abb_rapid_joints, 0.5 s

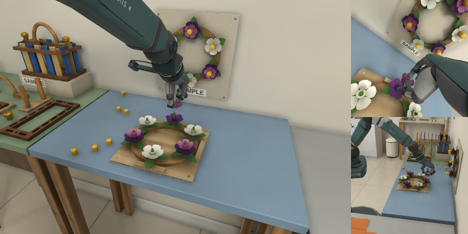R joints 32 27 96 19 0, 595 -310 80, 0 1 -100, 85 -53 0, 4, tips 18 33 107, 18 59 108, 7 45 64. Torso joints 487. Base. Camera -1 -280 407, 85 -4 -52, -4 -100 2
MoveAbsJ [31.5,27.4,96.4,19.3,0.5], vmax, fine, tool0;
g_MoveTo 4.2;
Set_thumb [17.5,32.8,106.6];
Set_index [18.2,59.2,107.7];
Set_middle [6.6,44.7,64.2];
Set_torso [486.8];
Set_base [0.0,0.0,0.0];

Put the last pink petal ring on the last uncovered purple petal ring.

MoveAbsJ [32.4,27.5,96.4,19.1,0.0], vmax, fine, tool0;
g_MoveTo 0.0;
Set_thumb [17.5,34.7,105.0];
Set_index [18.3,55.8,106.2];
Set_middle [6.6,44.7,64.1];
Set_base [-0.1,0.0,0.0];
